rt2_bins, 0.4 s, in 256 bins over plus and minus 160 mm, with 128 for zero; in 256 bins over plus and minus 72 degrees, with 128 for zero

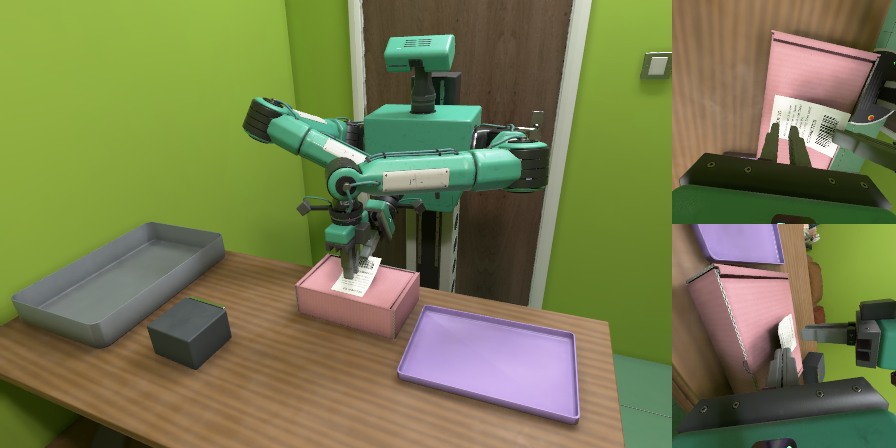R 579 6 112, 86 -5 -50, 50 -4 87, 0. L 665 6 121, -1 2 -100, -100 6 1, 14. Base. Camera 1400 345 621, -81 -40 -43, -42 91 -7

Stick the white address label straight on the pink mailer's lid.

0 126 128 117 128 128 128 255 129 124 107 128 128 128 222 128 128 128
